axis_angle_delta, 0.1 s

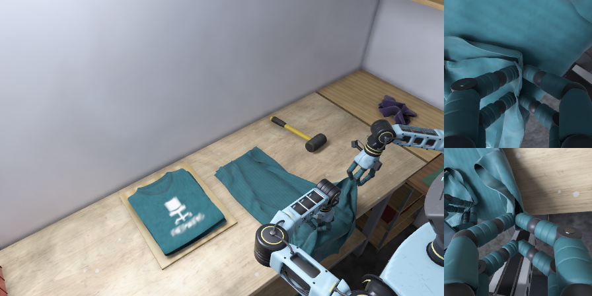R 420 -210 1045, 0 25 -97, -18 -95 -25, 0, tips 18 -9 129, 19 5 128, -19 5 128, -19 -5 128. L 413 -29 917, 4 -6 -100, -86 -52 0, 0, tips 19 10 128, 19 -6 127, -19 -9 128, -19 7 128. Base. Camera 1 625 2049, 61 -37 -71, -56 -83 -5

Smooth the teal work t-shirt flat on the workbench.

right position: 0.0 0.0 0.0; thumb: 0.0 1.9 -1.1; index: 0.0 -2.5 -1.6; middle: 0.0 -2.6 -1.8; ring: 0.0 2.6 -1.8
left position: -0.1 0.6 1.9; rotation: 0.07 0.24 0.97 3.1; thumb: 0.0 -1.7 -0.8; index: 0.0 2.2 -1.4; middle: 0.0 2.6 -1.6; ring: 0.0 -2.5 -1.5
base: 0.0 0.0 0.0
